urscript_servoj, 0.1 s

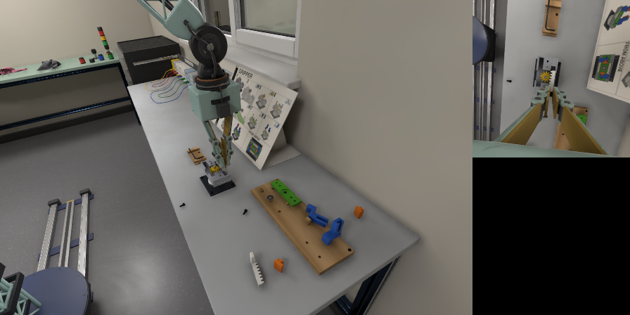R joints 13 54 85 0 40 -103, 899 -201 118, 0 0 -100, 100 1 0, 7. Torso joints 167. Base. Camera 695 -780 557, 32 75 -58, 89 -45 -8
servoj([0.2261, 0.9494, 1.4914, -0.0046, 0.7011, -1.8044])
rq_move(245)
set_torso([0.167])
set_base([0.000, 0.000, 0.0000])

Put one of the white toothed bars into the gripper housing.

servoj([0.2261, 0.9552, 1.4926, -0.0046, 0.6931, -1.8045])
rq_move(255)
set_base([0.000, 0.000, 0.0001])
